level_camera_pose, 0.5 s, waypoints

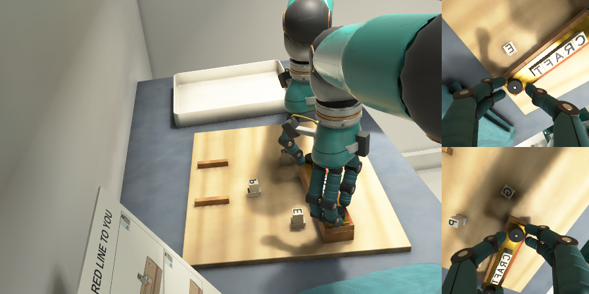R 106 459 727, 0 100 0, 87 0 49, 29, tips 0 -24 146, 12 22 146, -12 23 147. L 121 459 571, 0 100 0, 62 0 78, 30, tips 0 24 146, 12 -23 147, -12 -23 147. Base. Camera 526, -6 51 86, 99 11 0
R527615432500600500587500549029t500500500i500500500m500500500 L530615393500600500562500578030t500500500i500500500m500500500 B500500500

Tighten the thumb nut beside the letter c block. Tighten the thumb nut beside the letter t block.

R527615432500600500489500599029i500499500m500499500 L530615393499600500452499588031t500499500
